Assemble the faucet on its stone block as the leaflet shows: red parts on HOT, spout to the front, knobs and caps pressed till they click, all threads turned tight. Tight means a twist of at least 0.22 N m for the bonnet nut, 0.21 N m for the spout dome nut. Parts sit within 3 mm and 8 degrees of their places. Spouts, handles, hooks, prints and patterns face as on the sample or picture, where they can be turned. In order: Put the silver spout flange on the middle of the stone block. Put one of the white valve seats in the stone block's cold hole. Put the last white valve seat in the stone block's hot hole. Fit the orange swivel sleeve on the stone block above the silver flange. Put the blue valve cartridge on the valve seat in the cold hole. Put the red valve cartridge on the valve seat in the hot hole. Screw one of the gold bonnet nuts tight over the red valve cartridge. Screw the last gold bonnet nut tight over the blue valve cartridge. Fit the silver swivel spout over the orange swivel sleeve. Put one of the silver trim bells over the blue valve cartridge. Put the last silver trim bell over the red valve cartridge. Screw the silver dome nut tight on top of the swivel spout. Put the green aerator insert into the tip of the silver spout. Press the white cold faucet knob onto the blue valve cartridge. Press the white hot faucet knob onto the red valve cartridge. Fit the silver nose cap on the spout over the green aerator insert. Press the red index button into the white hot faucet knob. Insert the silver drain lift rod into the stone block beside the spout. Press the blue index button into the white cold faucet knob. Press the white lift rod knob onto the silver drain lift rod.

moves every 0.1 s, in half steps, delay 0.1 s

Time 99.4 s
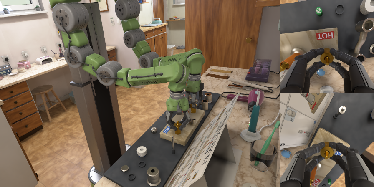C525 R527629424500600501401500516008t519487645i518511645m482512645r482487645e455569453 L556629465500600500575500566013t519514645i518485646m482489645r482510644e504579521

R498496501499616498500 L499496505500622500500
R500496500499616498500 L500498507500622500500
R500496500500616500500i500489495m500488495r500512495 L500496507499620498500
R498496501500614500500 L500496507499620498500
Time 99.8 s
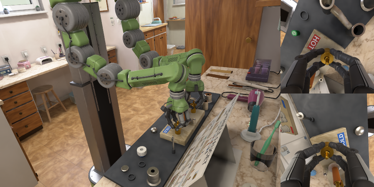C525 R527629424500600500445500584008t519488645i518512645m482512645r482487645e455572453 L556629465499600500599501485013t519514646i518485646m482489645r482511644e504577521

R498496501498616501500 L502496508500620500500
R498496501498616501500 L504496507502620499500i500512495
R498496501500616500500 L504496507501620497500
R498496501500616500500 L504496507499622498500
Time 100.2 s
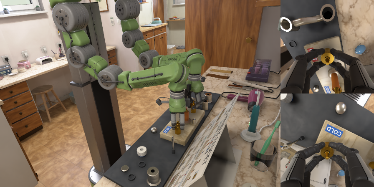C525 R527629424500600500525500597008t519488645i518512645m482512645r482487645e456574453 L555629465499600500553501415012t519514646i518486645m482490644r482512645e503576521

R498496501500616500500 L503496505499622498500r501490495
R498496501500616500500 L505496504499620498500
R498496501500616500500 L505496504500620500500
R498496501500616500500 L504496502500620500500
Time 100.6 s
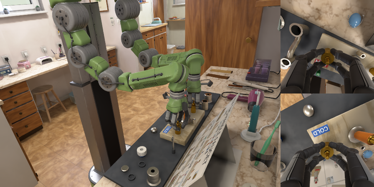C525 R527629424500600500588500547008t519488645i518512645m482512645r482487645e456576453 L555629465500600500470500405013t519515646i518486645m482491644r482512644e503574522

R498496501500616500500 L504496502499614498500
R498494501500614500500 L502494503499604498500
R498494501500608500500 L501494502500582500500
R498496501500600500500 L501496502500558500500i501511496m501507496r501490496
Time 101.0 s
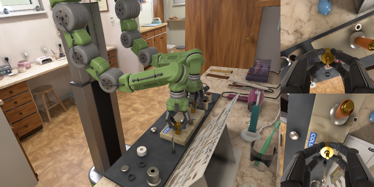C525 R527629424500600500594500466008t519488645i518512645m482512645r482487645e456578453 L556629466500600500410500457013t519515646i518486645m482491644r482512644e503572522

R498494501500578500500 L501494502500530500500
R497494502500556500500i501487495m501488495r501513495
R498494501499530498500t499504498i501491497m501491496r501511496
Rt499505498i501489496m501489496r501512495
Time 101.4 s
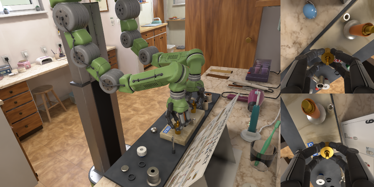C525 R527629424500600501563501423008t519488645i518512645m482512645r482487645e457579453 L556629466499600500402499483013t519515646i518486645m482491644r482511644e503571522

Rt499504498i501490496m501491496r501511495
Rt499503499i501493497m501493498r501509497
Rt499502499i501494498m501495498r501507498 Lt499493497i501508497m501505497r501493497
Rt500501499i500498499m500498499r500502499 Lt500498499i500503499m500502499r500498499
R497494502t500500499i500501500m500500499r500500499 L499492503t500501500i500499500m500499500r500501500
Rt500499500i500501500m500501500r500499500 Lt500501500i500499500m500499500r500501500
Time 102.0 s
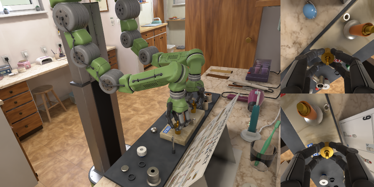C525 R527629424500600500557500418010t519486645i518512646m482513645r482486646e456579453 L556629466499600500402499483014t519516646i518486646m482491644r482512644e503571522

R498494501500498500500t500498500i500502500m500502500r500499500 L498494501499496498500t500501500i500498500m500498500r500501500
R498496501500482500500t500498500i500502500m500502500r500498500 L498496501499482498500t500502500i500498500m500497500r500502500
R498498501500462500500t500495500i500506500m500505500r500495500 L498498501500462500500t500503500i500496500m500496500r500503500
R497500502500436500500t500494501i500507500m500507501r500494500 L500498500500434500500t499503499r500503499
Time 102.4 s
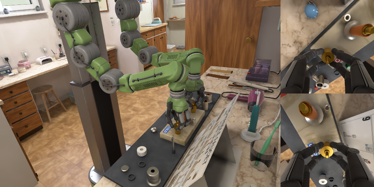C525 R527628424501600500561500420015t519484645i518515646m482515646r482483646e456579453 L556629466500600500403500478020t519519647i518483646m482488644r482514645e503571522

R498500501498412501500t499495501r500496500 L500500500500412500500r500503499
R498500501498396501500t499498501 L498500501500398500500t500499500
R498498501500388500500 L498498501500390500500t500499500r500501500
R498498501500386500500 L498498501500386500500i500501500
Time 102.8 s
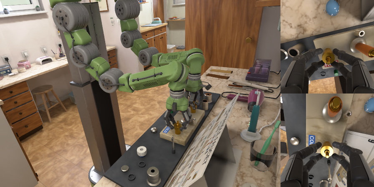C525 R527628424500600500591499458027t519478646i518521646m482521646r482479646e456578453 L556629466500600500424500435025t519522646i518480646m482486644r482518644e503572522

R498498501500384500500 L498498501500382500500r500499500
R498500501500384500500 L498498501500384500500
R498498501500384500500 L498498501500384500500r500498500
R498498501500384500500 L498500501500384500500m500501500
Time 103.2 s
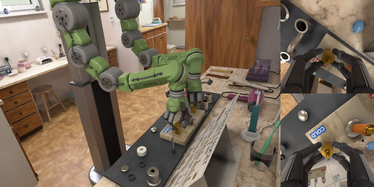C525 R527628424500600500588499547028t518478646i518522646m482522646r482478646e456576453 L556628466500600500507500400024t519520646i518481646m482485644r482519644e503574522

R498498501498384501500 L498500501500384500500r500498500
R498498501498384501500 L501498502500384500500r500498500
R499498503500384500500 L501498502500384500500m500503499r500498500
R499500503500386500500 L499498503500384500500r500498500
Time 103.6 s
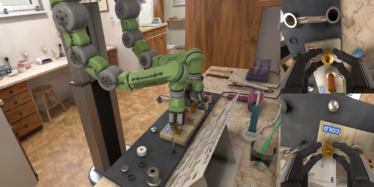C525 R527628423500600500524500597028t518478646i518522646m482522646r482478646e456575453 L556628465500600500578500438023t519520646i518481646m482484645r482517644e503576521

R498500501500384500500 L498498501500384500500m500505498r500498500
R498498501500384500500 L498498501500384500500
R498498501500384500500 L501500502500384500500m500506498
R499498503500384500500 L499500503500384500500
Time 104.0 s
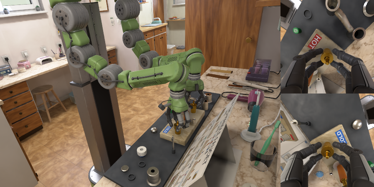C525 R527628424500600500445500583028t518478646i518522646m482522646r482478646e456573453 L556628465500600500599500516023t519520646i518481646m482484644r482516645e503578521

R499498503500386500500 L499498503500384500500m500506498
R499498503499386498500 L499498503500384500500r500501500
R498498501499384498500 L499498503500384500500
R497498502500384500500 L498500504500384500500
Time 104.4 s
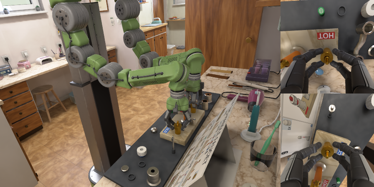C525 R527628424500600500401500516028t518478646i518522646m482522646r482478646e456571453 L556628465500600500554500584023t519520646i518481646m482485644r482516645e504579521

R498498501500384500500 L498500504500384500500m500504499
R499498503500384500500 L499498503500384500500
R498498501500384500500 L499498503498386501500i500500499
R498498501500384500500 L497498502498384501500
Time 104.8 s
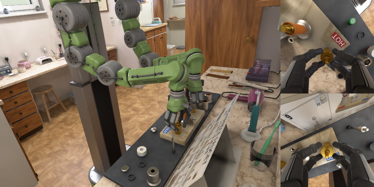C525 R527628424500600500422500437028t518478646i518522646m482522646r482478646e456568453 L556628465500600501474500597024t519520646i518481646m482488643r482517645e504580521

R498498501500386500500 L497498502500386500500m500501499
R498498501500390500500 L498498501500390500500
R497500502500400500500 L498500501500400500500m500499500
R498498501500422500500 L498498501500422500500
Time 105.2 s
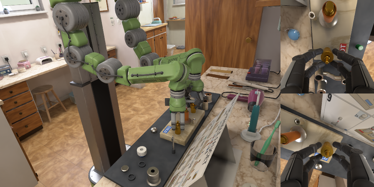C525 R527628424500600500493500400028t518478646i518522646m482522646r482478646e456566453 L556629466500600500412500548024t519520646i518481645m482489643r482517645e504581521

R498498501500446500500e503466498 L498498501500446500500m500498501e502502499
R498498501500472500500 L498498501500472500500m500498501
L498498501500490500500
Li500499501m500495502r500502501
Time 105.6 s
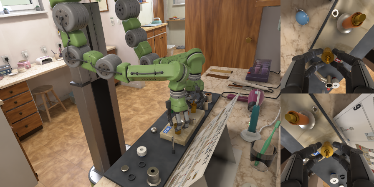C525 R527628424499600500534500406028t518478646i518522646m482522646r482478646e456561453 L556628466500600500400499507024t519520646i518481645m482487644r482517645e504581521

Lt500501501i500498501m500494502r500503501
Rt500503500i500498500m500498500r500502500 Lt500499501i500500502m500498503r500501502
R498500501t500508500i500493500m500492500r500508500 L498502501t500493501i500506501m500502502r500494502
R498502501t500511500i500489500m500489500r500511500 L498504501t500490500i500510500r500495501
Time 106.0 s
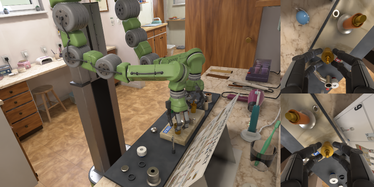C525 R527629424499600500535500406027t518479647i518522646m482522646r482479646e456561453 L556628466499600500400499507025t519521647i518480646m482482646r482519646e504581521

R498502501t500503499i500495499m500495499r500505499 Lt500497500i500506500m500506500r500495500
R500500500499502498500t500505497i500492496m500493496r500507496 L499500503499502498500t500497499i500503499m500504499r500497499
R500500500500518500500t500509495i500488494m500489494r500511494 L499500503499518498500t499493497i500508496m500509496r500491496
R498500501500538500500t500506497i500493497m500494497r500507497 L499500503500538500500t499490496i500512495m500510495r500488495
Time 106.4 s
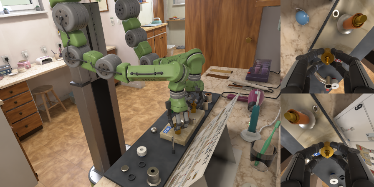C525 R527629424500600500534500406015t518484646i518515646m482514646r482486646e456561453 L556629465500600500400500507016t519516647i518485647m482487647r482514647e504581521

R498498501500564500500i500495498r500505498 L499498503500564500500t499490495i500513494m500510495r500487494
R498496501500586500500 L499498503500588500500t500489495i500514494m500511495r500487494
R498498501500604500500m500496499 L499498503500604500500i500516493m500512495r500486494
R498498501499612498500t500505498i500495498m500495499r500506498 L499496503500614500500
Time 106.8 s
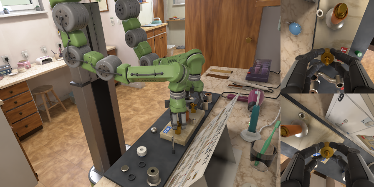C525 R527629424499600500492500400012t519485645i518513645m482513644r482487645e456563453 L556629465500600500412500548012t519514646i518486646m482489645r482511645e504581521

R498496501499616498500t500506498i500493498m500493498r500508497 L499496503500616500500t499490496m500513495r500486494
R498498501500616500500t500507497i500491497m500492497r500510496 L499496503499616498500
R500498500500616500500t499508497m500491496r500511496 L499496503499616498500
R500496500498616501500i500491496 L499496503502616499500
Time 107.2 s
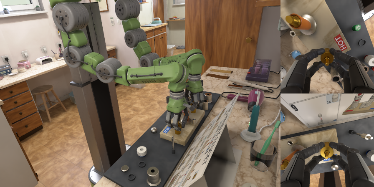C525 R527629424500600500422500438011t519486645i518513645m482512645r482487645e455566453 L556629465500600500475500597011t520513646i518486646m482489645r482511645e504580521

R500496500498616501500 L499496503502616499500
R500496500500616500500 L499496503500616500500
R498496501499616498500 L499496505500616500500
R497496499500616500500 L499496505500616500500
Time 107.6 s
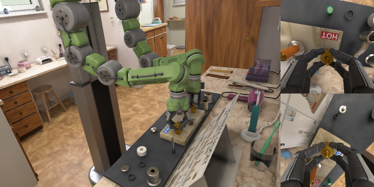C525 R527629424500600500400499505010t519487645i518513645m482512645r482488645e456569453 L556629465500600500546500589011t520512646i518485646m482489646r482510645e504579521

R497496499500616500500 L499496505499616498500
R498496501498616501500 L499496505499616498500
R498496501498616501500 L499496505502616499500
R498496501500616500500 L500496507502616499500
